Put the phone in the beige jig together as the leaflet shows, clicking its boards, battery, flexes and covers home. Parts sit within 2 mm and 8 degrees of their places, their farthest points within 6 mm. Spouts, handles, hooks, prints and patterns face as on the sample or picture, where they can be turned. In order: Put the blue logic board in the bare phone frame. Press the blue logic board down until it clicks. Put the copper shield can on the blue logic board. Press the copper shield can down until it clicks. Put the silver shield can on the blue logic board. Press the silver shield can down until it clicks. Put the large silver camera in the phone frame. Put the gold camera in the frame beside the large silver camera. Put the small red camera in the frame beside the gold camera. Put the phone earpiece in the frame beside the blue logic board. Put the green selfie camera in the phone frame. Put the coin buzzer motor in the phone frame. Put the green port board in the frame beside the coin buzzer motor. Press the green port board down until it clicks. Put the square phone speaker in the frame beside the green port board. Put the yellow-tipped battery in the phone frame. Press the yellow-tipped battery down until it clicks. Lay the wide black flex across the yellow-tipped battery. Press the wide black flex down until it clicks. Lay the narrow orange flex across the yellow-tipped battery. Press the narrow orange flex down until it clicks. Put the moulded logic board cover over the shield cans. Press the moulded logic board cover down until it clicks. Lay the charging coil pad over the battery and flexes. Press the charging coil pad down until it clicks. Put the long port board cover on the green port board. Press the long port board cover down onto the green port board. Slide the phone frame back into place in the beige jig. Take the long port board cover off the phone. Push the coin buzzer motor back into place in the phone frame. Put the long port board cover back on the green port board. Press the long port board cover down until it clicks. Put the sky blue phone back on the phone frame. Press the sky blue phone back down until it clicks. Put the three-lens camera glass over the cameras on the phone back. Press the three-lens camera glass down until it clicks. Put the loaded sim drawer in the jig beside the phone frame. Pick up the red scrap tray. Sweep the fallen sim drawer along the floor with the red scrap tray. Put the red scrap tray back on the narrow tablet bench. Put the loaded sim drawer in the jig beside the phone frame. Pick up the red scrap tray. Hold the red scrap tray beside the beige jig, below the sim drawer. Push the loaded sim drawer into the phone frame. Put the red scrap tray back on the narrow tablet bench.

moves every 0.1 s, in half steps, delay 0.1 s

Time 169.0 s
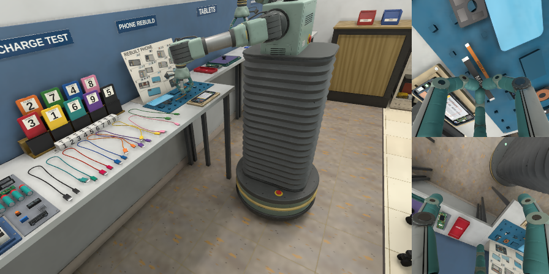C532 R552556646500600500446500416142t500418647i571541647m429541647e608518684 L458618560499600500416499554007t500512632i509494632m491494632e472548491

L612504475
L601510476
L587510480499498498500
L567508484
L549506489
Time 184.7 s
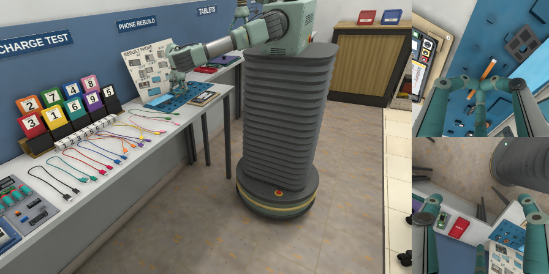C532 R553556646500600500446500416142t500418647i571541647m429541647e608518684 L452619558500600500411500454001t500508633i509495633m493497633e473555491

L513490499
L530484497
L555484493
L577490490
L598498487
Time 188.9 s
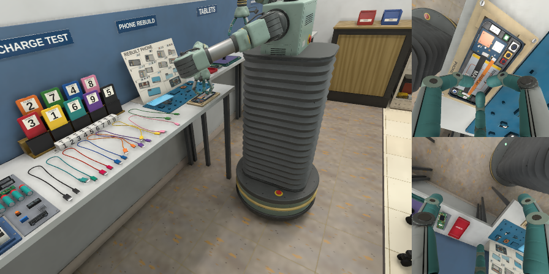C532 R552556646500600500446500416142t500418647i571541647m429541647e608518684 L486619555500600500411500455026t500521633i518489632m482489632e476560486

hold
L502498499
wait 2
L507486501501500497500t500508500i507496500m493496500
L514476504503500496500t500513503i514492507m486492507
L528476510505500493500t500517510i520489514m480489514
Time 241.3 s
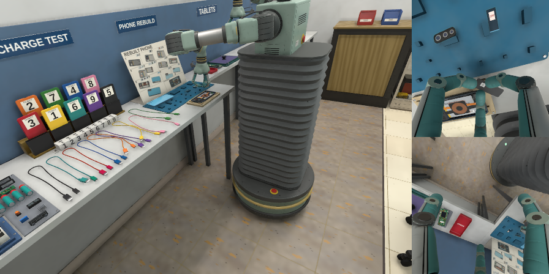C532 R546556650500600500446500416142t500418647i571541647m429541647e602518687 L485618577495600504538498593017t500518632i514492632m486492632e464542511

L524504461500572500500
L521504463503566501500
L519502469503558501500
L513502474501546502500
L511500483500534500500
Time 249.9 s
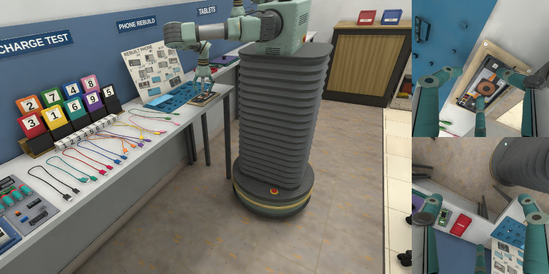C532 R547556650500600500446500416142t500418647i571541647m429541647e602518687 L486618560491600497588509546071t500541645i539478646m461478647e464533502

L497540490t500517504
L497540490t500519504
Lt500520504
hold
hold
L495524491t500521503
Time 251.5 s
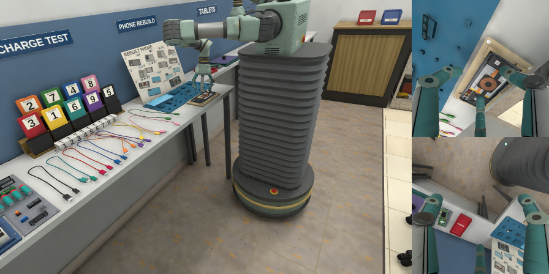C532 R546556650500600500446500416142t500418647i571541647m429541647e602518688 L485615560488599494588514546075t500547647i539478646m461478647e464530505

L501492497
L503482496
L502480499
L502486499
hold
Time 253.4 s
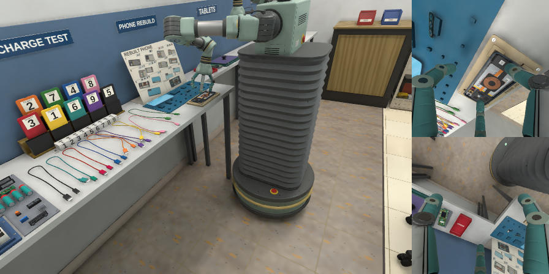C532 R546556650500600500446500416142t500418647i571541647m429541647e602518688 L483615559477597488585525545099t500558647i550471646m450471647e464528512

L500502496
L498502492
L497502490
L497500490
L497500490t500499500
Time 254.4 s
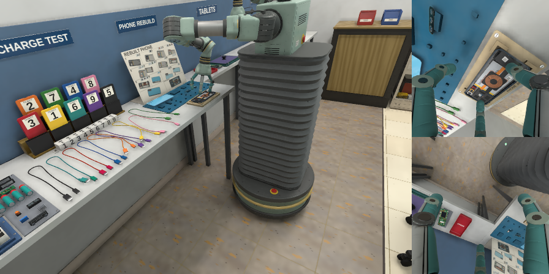C532 R547556650500600500446500416142t500418647i571541647m429541647e602518688 L482615558478597489586525546101t500560646i550471646m450471647e464528509

L494500489
L496500489t500497500
L497500490
L497500490
L498500492
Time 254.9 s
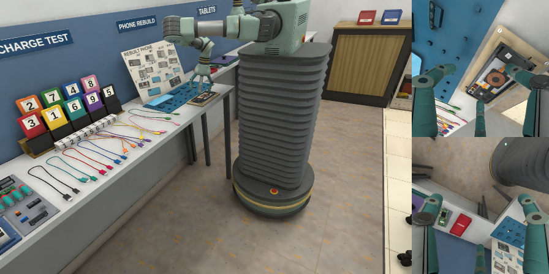C532 R546556650500600500446500416142t500418647i571541647m429541647e602518687 L481615556478597488586525545099t500558646i550471646m450471647e464528507

L498500492
Lt500500501
L500496496t500501500
L501490497t500501500
L501482497t500501500
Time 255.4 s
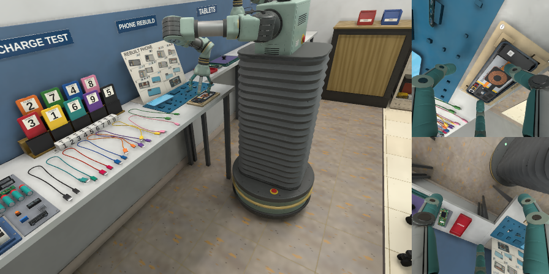C532 R546556650500600500446500416142t500418647i571541647m429541647e602518687 L481615555477597488585525545099t500557647i550471646m450471647e464527506

L502472499
L502470499
L502478499
hold
hold
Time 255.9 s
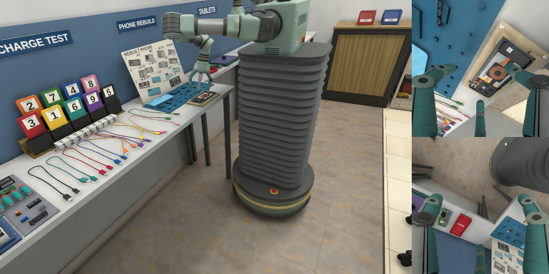C532 R546556650500600500446500416142t500418647i571541647m429541647e602518687 L481610555477597488585526545099t500558647i550471646m450471647e464524505

hold
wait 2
L506502506503500496500t500496500i496502500m503502500
L511504512505500493500t500488500i489506500m510506500
L514508517508500489500
L516508516507500487500t500492500i496503500m504502500
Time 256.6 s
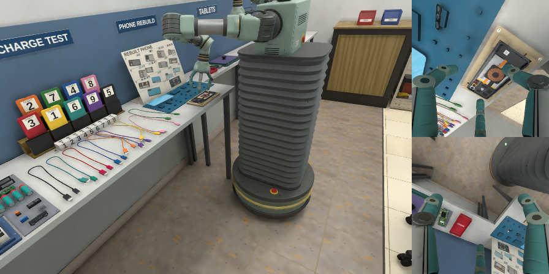C532 R546556650500600500446500416142t500418647i571541647m429541647e602518687 L482611556480597490586522546086t500550647i544474647m456474647e464525505

L515512515505500488500i497502500m504502500
L511516512504500491500t500498500i496503500m505503500
L508520507t500499500i498501500m502502500
L504520503t500496499i496502499m504502499
L504520498t500500499i501500500m499500500
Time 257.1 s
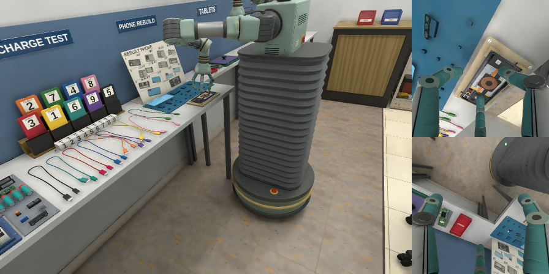C532 R546556650500600500446500416142t500418647i571541647m429541647e602518687 L484614560487599493587515546073t500545647i538478647m462478647e464529505

L503520496t500501500
L503518496
L503522496
L500528496
L499532494t500505502
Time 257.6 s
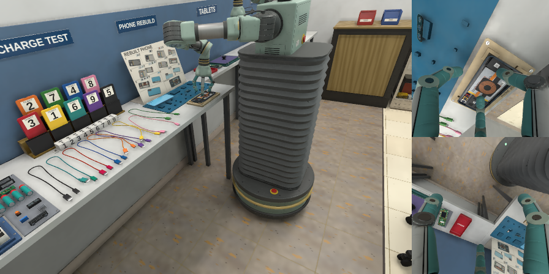C532 R547556650500600500446500416142t500418647i571541647m429541647e602518688 L485618560488599495588513546070t500540644i539478647m461478647e464532505

Lt500506503
Lt500509504
Lt500511505
Lt500512505
L495528491t500513505
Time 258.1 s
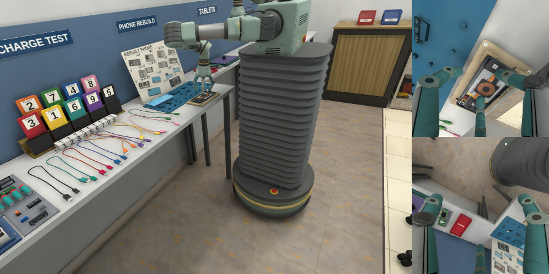C532 R547556650500600500446500416142t500418647i571541647m429541647e602518687 L486618560490599496588510546069t500538644i539478647m461478647e464533504

L495530491495498507500t500514504
L495530491t500515504
Lt500516504
Lt500517504
L498534492t500518504
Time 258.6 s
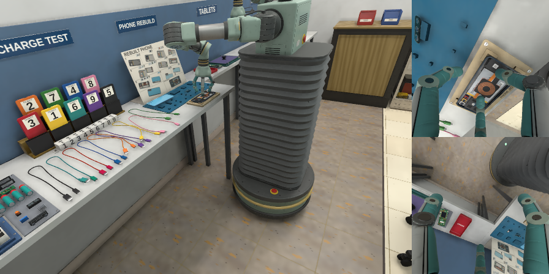C532 R547556650500600500446500416142t500418647i571541647m429541647e602518687 L485618560491600497588509546070t500539645i539478647m461478647e464533503

L498538492t500519504
Lt500520504
Lt500521504
L497538490t500522504
Lt500523504
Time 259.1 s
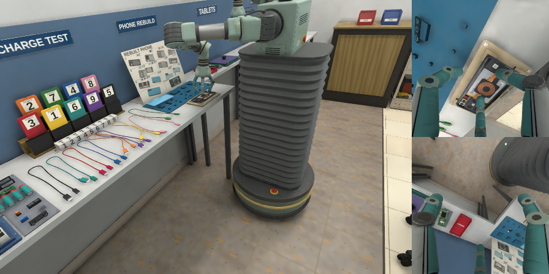C532 R547556650500600500446500416142t500418647i571541647m429541647e602518687 L485618560492600497588509546070t500539645i539478647m461478647e464533502

Lt500524504
hold
Lt500524503
L498536492t500525503
L498524492
L497508495
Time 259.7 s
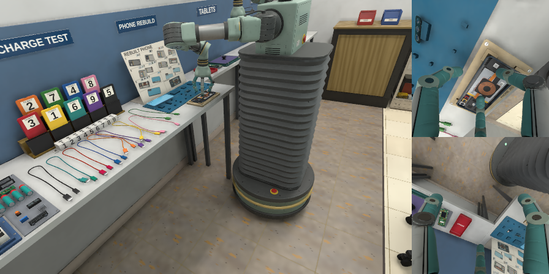C532 R547556650500600500446500416142t500418647i571541647m429541647e602518687 L485618560492600498588508546071t500541646i539478647m461478647e464533502

L500494496
L504484498
L505484497t500516500
Lt500506499
Lt500487499
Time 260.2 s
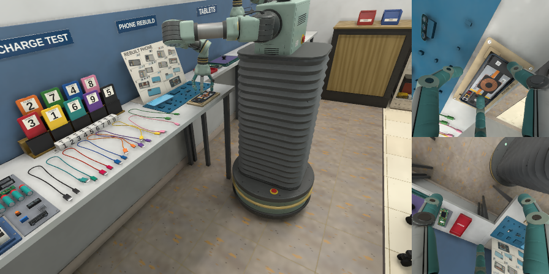C532 R546556650500600500446500416142t500418647i571541647m429541647e602518687 L484615560489599494588513546086t500564648i539478647m461478647e464530504

Lt500482499
Lt500485499
Lt500492499
Lt500497499
L502492499
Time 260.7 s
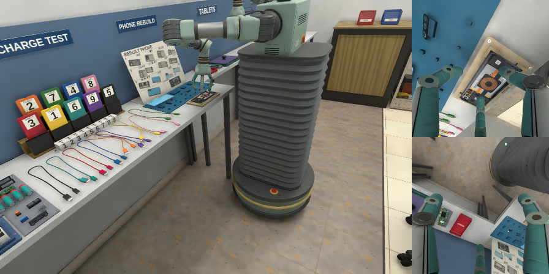C532 R546556650500600500446500416142t500418647i571541647m429541647e602518687 L484615560488599494587514546074t500546647i539478647m461478647e464530504

L502482499
L502480499
L502486499
hold
hold
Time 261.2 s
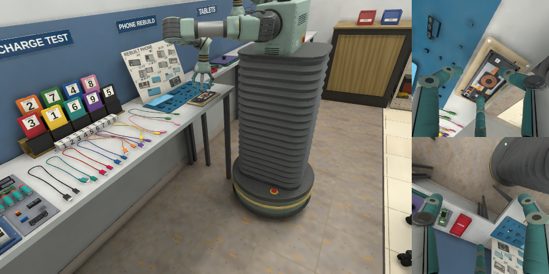C532 R546556650500600500446500416142t500418647i571541647m429541647e602518687 L484612560487599494587514547074t500545647i539478647m461478647e464528504

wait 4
L500500500502492499500
L501500502504482498500
L500502504507470496500
L500502504510460497500
L499502507514450497500
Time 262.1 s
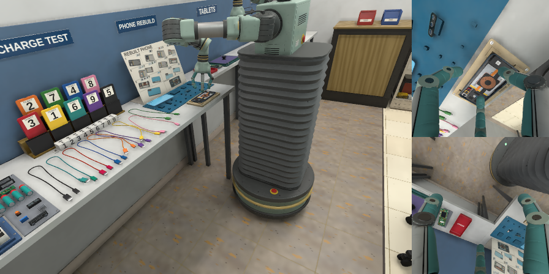C532 R546556650500600500446500416142t500418647i571541647m429541647e602518687 L484613560489599495583512555074t500545647i539478647m461478647e464529503

L500502509514444497500
L501504511517440498500
L501504511516438500500
L503504510517438502500
L503504510515440503500
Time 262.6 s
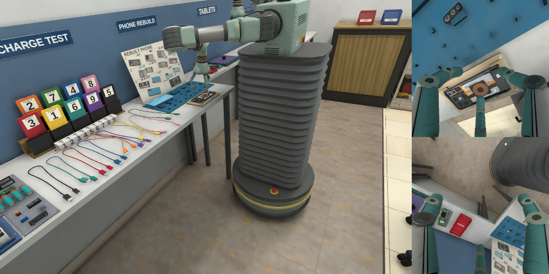C532 R546556650500600500446500416142t500418647i571541647m429541647e602518687 L484614563492600502550502586074t500545647i539478647m461478647e464536499

L503504510515446503500
L502502508512454505500
L503502505509464504500
L503500505506474503500
L501500502504486503500
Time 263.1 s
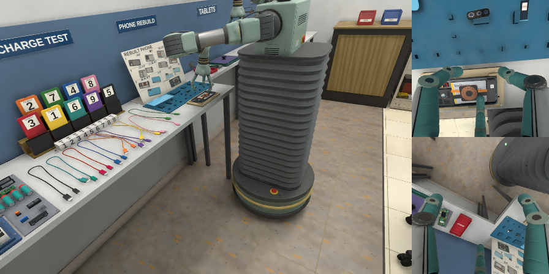C532 R546556650500600500446500416142t500418647i571541647m429541647e602518687 L484615566487599509511493599074t500545647i539478647m461478647e465542497

hold
hold
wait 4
L502500499
L502502499
L501506502
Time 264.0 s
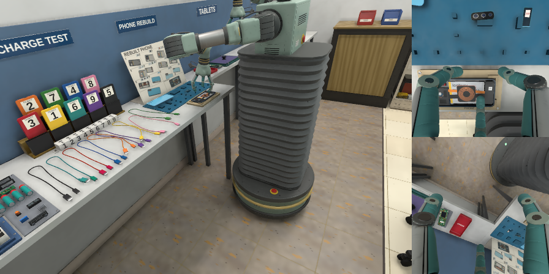C532 R546556650500600500446500416142t500418647i571541647m429541647e602518688 L484615566485598509505491599074t500545647i539478647m461478647e465543498

L501506502
L499504503
L496500502
L495498503
L495498503
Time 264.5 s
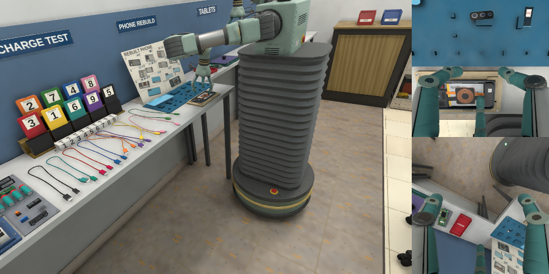C532 R546556650500600500446500416142t500418647i571541647m429541647e602518687 L484617567485599509505492600074t500545647i539478647m461478647e465544498

L496498502
hold
hold
Lm501500499
Lm502500499
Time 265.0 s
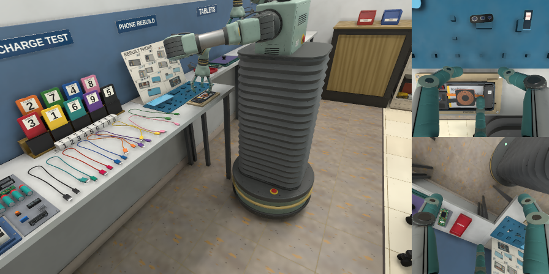C532 R546556650500600500446500416142t500418647i571541647m429541647e602518687 L483617567485598509505491600075t500545647i539478647m460477647e465544499

hold
Lm502501500
hold
Lm503501500
hold
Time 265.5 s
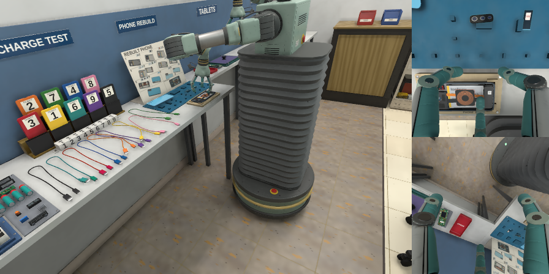C532 R546556650500600500446500416142t500418647i571541647m429541647e602518688 L483617567485598509505491599075t500545647i539478647m460477646e465544499

L499498498
L497498499
Lm503501500
L498498501m504501500
L498498501
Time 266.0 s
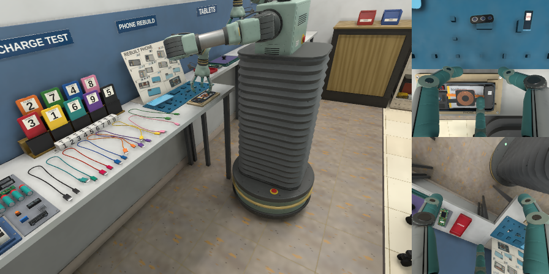C532 R546556650500600500446500416142t500418647i571541647m429541647e602518688 L483617567485599509505491600075t500545647i539478647m459477647e465544499

hold
Lm505502499
Lm506502499
Lm506503499
Lm507503499
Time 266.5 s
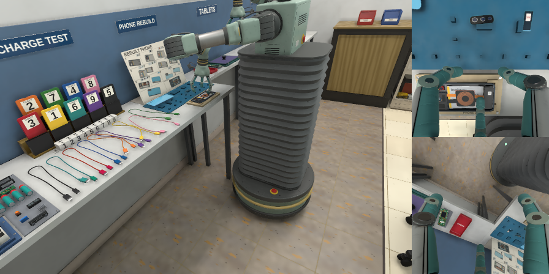C532 R546556650500600500446500416142t500418647i571541647m429541647e602518687 L483617567486599509505492600075t500545647i539478647m459476647e465544499

hold
Lm508503499
hold
Lm508504499
L498498501m509504499
L496498502
L495498503
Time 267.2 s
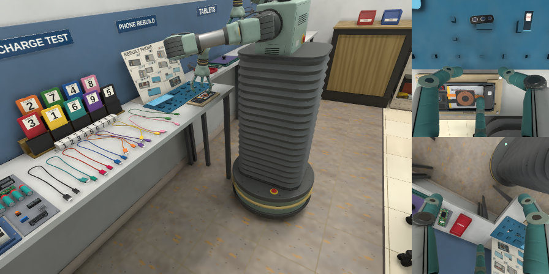C532 R546556650500600500446500416142t500418647i571541647m429541647e602518687 L483617567486599509505492600075t500545647i539478647m459477647e465544499

L495498503m510505499
hold
Lm511505499
Lm512506499
hold
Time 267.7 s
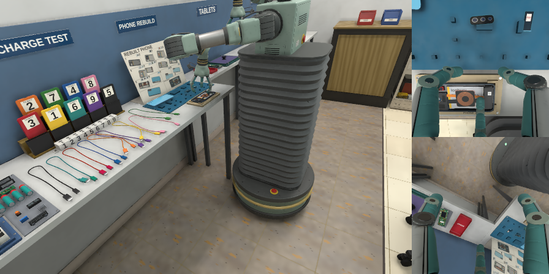C532 R546556650500600500446500416142t500418647i571541647m429541647e602518687 L482617568486599509505492600076t500545647i539478647m459476647e465544499

Lm513506499
hold
Lm513507498
Lm514507498
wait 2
L500498500m515508498
L505498497
L508498493m515508497
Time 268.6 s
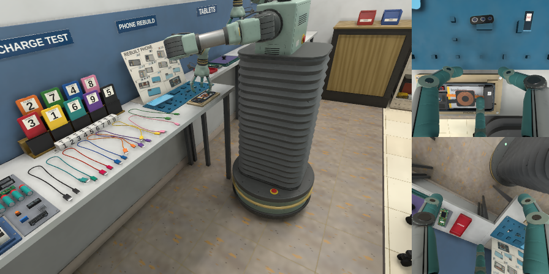C532 R546556650500600500446500416142t500418647i571541647m429541647e602518687 L482617568486599509505492600075t500545647i539478647m459476647e465544499

L510496492
L508492493
L507488496
L505484497m507504498
L504484498m505502499
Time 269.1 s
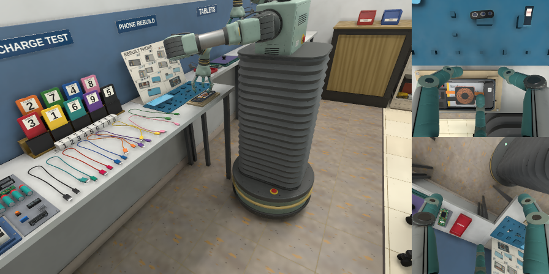C532 R546556650500600500446500416142t500418647i571541647m429541647e602518687 L484616566486599509505492600069t500545647i539478647m467481646e465544498

L507488496500494500500m502501499
L511494494499486498500m500499500
L518496490498476496500m498498500
L520498487497468495500m496497501
L525498484497460495500m496497501
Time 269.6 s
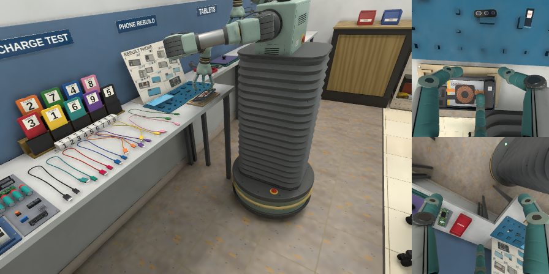C532 R546556650500600500446500416142t500418647i571541647m429541647e602518688 L486615566485599508499492600068t500545647i539478647m469482645e465543499

L527498483496456493500m496497501
L530498484496454493500m496497500
L531498481498452492500
L531500481498452492500
L529500482498452492500
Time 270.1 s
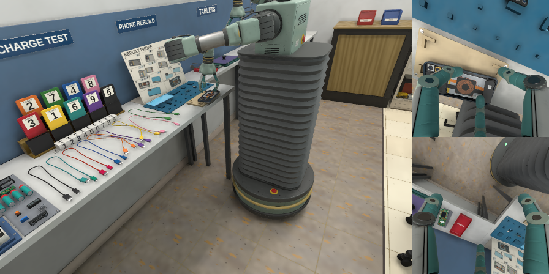C532 R546556650500600500446500416142t500418647i571541647m429541647e602518687 L492615562490599501463495593073t500545647i539478647m462478646e465547500

L529504482500452491500m499500500
L529504482501452493500
L529504482501452493500
L529504482501454493500
L527504483502458492500
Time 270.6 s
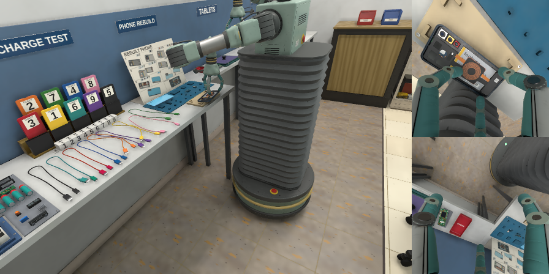C532 R546556650500600500446500416142t500418647i571541647m429541647e602518687 L498616558496600498432498574074t500545647i539478647m461478646e467553498

L524504485503464494500
L518502488503472496500
L513500491501480497500
hold
L504500498
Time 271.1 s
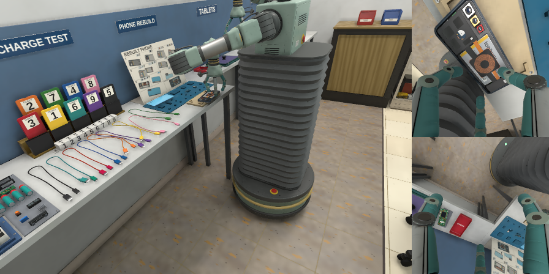C532 R546556650500600500446500416142t500418647i571541647m429541647e602518688 L504617555501600499414501550074t500545647i539478647m461478646e468558495

hold
hold
hold
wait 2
L502490499
L502484499
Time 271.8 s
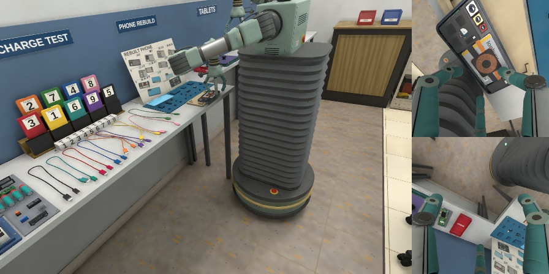C532 R546556650500600500446500416142t500418647i571541647m429541647e602518687 L504617555502600499412502548074t500545647i539478647m461478646e468559494

hold
hold
hold
L495496491500498500500t500504500i503497500m496498500
L488498486501496502500t500512500i511493500m489494500
L483498482501494502500t500520500i517490500m483490500
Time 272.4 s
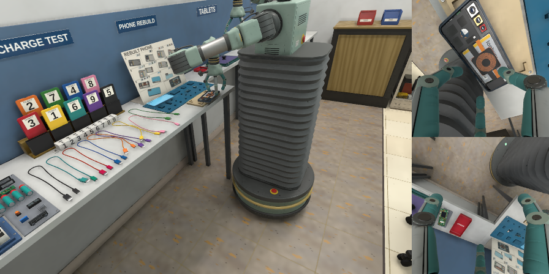C532 R546556650500600500446500416142t500418647i571541647m429541647e602518687 L504615555501600499412502548074t500545647i539478647m461478646e468558494

L483498482t500519500i517490500m483490500
L483498482501496502500
L483498482501496502500
L483498482501496502500
L486498483501496502500
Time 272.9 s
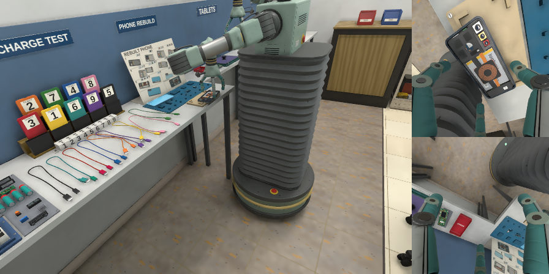C532 R546556650500600500446500416142t500418647i571541647m429541647e602518687 L500615551500600500411500545119t500568647i558466647m442466647e469556488

L492498489
L497498495500498500500
hold
hold
hold
